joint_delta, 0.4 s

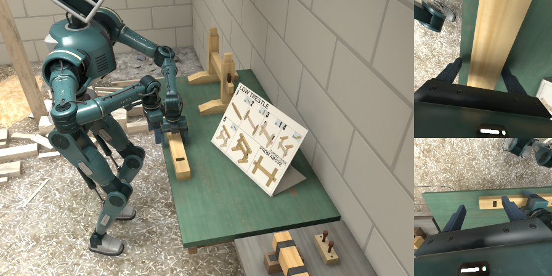R joints 95 70 -90 115 93 -94 14, 400 -319 237, 0 -1 -100, -50 86 0, 81. L joints 68 -5 -95 68 70 -80 5, 424 -96 26, 0 0 -100, 94 33 0, 90. Torso joints 400. Base. Camera 773 -1573 1220, -11 78 -61, 99 13 0

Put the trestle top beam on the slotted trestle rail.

L490497495487493511495500 B500500500
